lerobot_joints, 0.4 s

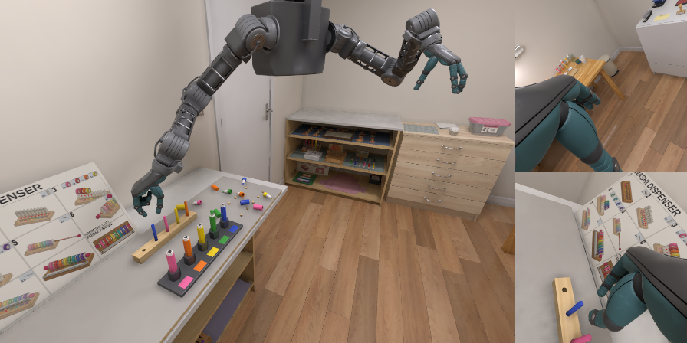R joints -34 34 35 88 9 -68 82, 195 -741 141, 1 0 -100, -18 -98 0, 12, tips 15 27 124, 15 66 125, 6 44 74, -10 40 66. L joints 50 39 -42 118 38 -98 49, 543 168 477, 0 0 -100, -100 0 0, 96, tips 15 12 123, 21 -106 124, 4 -106 125, -13 -107 122. Torso joints 727. Base. Camera 893 -798 570, -75 50 -43, 56 83 -1
{"right_j1.pos": -34.3, "right_j2.pos": 34.5, "right_j3.pos": 34.8, "right_j4.pos": 88.0, "right_j5.pos": 9.0, "right_j6.pos": -67.6, "right_j7.pos": 82.1, "right_grip.pos": 13, "right_thumb_x.pos": 14.7, "right_thumb_y.pos": 27.4, "right_thumb_z.pos": 124.2, "right_index_x.pos": 15.0, "right_index_y.pos": 65.9, "right_index_z.pos": 125.3, "right_middle_x.pos": 6.4, "right_middle_y.pos": 43.9, "right_middle_z.pos": 73.8, "right_ring_x.pos": -9.9, "right_ring_y.pos": 40.3, "right_ring_z.pos": 66.0, "left_j1.pos": 49.9, "left_j2.pos": 39.2, "left_j3.pos": -41.9, "left_j4.pos": 117.5, "left_j5.pos": 37.8, "left_j6.pos": -97.6, "left_j7.pos": 49.3, "left_grip.pos": 100, "left_thumb_x.pos": 15.1, "left_thumb_y.pos": 12.0, "left_thumb_z.pos": 123.1, "left_index_x.pos": 21.1, "left_index_y.pos": -105.7, "left_index_z.pos": 124.2, "left_middle_x.pos": 4.0, "left_middle_y.pos": -106.2, "left_middle_z.pos": 125.3, "left_ring_x.pos": -12.5, "left_ring_y.pos": -106.9, "left_ring_z.pos": 121.5, "t1.pos": 727.4, "forward.pos": 0.0, "left.pos": 0.0, "turn_left.pos": 0.0}

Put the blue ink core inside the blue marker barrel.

{"right_j1.pos": -27.8, "right_j2.pos": 34.8, "right_j3.pos": 30.1, "right_j4.pos": 78.1, "right_j5.pos": 6.2, "right_j6.pos": -62.3, "right_j7.pos": 82.8, "right_grip.pos": 13, "right_thumb_x.pos": 14.7, "right_thumb_y.pos": 27.3, "right_thumb_z.pos": 124.3, "right_index_x.pos": 14.8, "right_index_y.pos": 65.4, "right_index_z.pos": 125.3, "right_middle_x.pos": 6.2, "right_middle_y.pos": 44.0, "right_middle_z.pos": 73.8, "right_ring_x.pos": -9.9, "right_ring_y.pos": 40.4, "right_ring_z.pos": 65.5, "left_j1.pos": 49.9, "left_j2.pos": 39.2, "left_j3.pos": -41.9, "left_j4.pos": 117.5, "left_j5.pos": 37.8, "left_j6.pos": -97.6, "left_j7.pos": 49.3, "left_grip.pos": 100, "left_thumb_x.pos": 15.1, "left_thumb_y.pos": 12.0, "left_thumb_z.pos": 123.1, "left_index_x.pos": 21.1, "left_index_y.pos": -105.7, "left_index_z.pos": 124.2, "left_middle_x.pos": 4.0, "left_middle_y.pos": -106.2, "left_middle_z.pos": 125.3, "left_ring_x.pos": -12.5, "left_ring_y.pos": -106.9, "left_ring_z.pos": 121.5, "t1.pos": 727.4, "forward.pos": 0.1, "left.pos": -0.1, "turn_left.pos": 0.0}
